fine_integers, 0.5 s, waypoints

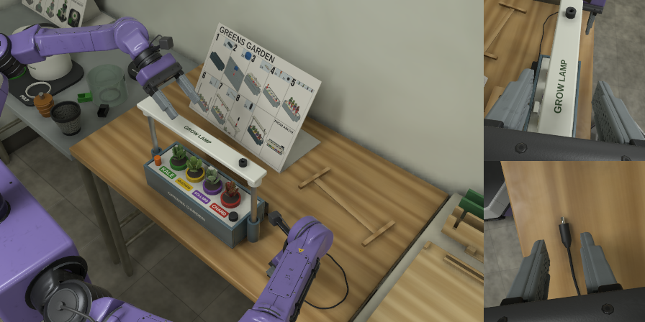R 494 -355 69, -1 35 -94, 100 5 0, 35. L 529 7 335, 6 -80 -60, -100 -7 -1, 64. Base. Camera -16 -757 1133, 47 49 -73, 72 -70 0
49417,-35482,6854,-19746,-20737,-3613,3511,52944,709,33550,17333,-16265,8747,6373,0,0,0

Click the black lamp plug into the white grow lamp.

49425,-35194,5031,-19567,-20919,-3459,3511,52898,691,33576,17328,-16267,8747,6373,0,-1,-4
